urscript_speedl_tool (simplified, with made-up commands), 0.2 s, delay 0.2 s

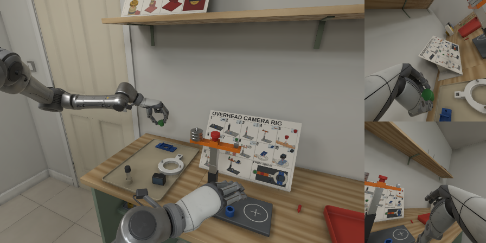R 91 399 417, 49 66 57, 76 -64 10, 104, tips 9 -10 133, 25 112 135, 6 113 135, -11 113 131. L -115 411 994, 27 95 16, -95 29 -13, 26, tips 15 -27 134, 26 -69 136, 7 -70 135, -11 -47 60. Base. Camera 624, 0 38 92, 100 1 0

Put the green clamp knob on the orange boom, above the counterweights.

right: speedl(in_tool([0.000, 0.000, 0.000, 0.00, 0.00, 0.00]), a=5)
right: rq_move(0)
right: set_thumb([0.000, 0.000, 0.000])
right: set_index([0.000, 0.000, 0.000])
right: set_middle([0.000, 0.000, 0.000])
right: set_ring([0.000, 0.000, 0.000])
left: speedl(in_tool([0.180, -0.095, -0.134, 0.06, -0.03, -0.36]), a=5)
left: rq_move(226)
left: set_thumb([0.000, 0.000, 0.000])
left: set_index([0.000, 0.000, 0.000])
left: set_middle([0.000, 0.000, 0.000])
left: set_ring([0.000, 0.000, 0.000])
set_base([0.000, 0.000, 0.00])
